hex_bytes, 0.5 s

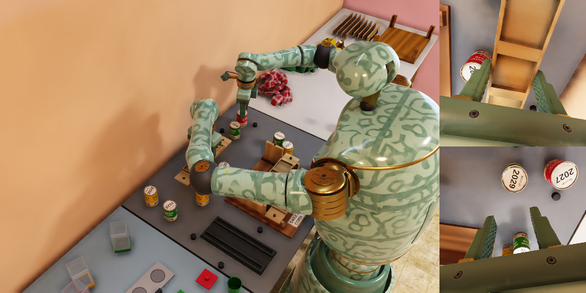R 110 990 1222, 0 100 -1, 22 1 97, 47. L -37 1029 1010, -1 100 0, -82 -1 57, 56. Base. Camera 1142, 1 70 72, 100 -2 0

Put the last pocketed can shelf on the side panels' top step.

8008008008008008009395A435464F7FE807819937800800800
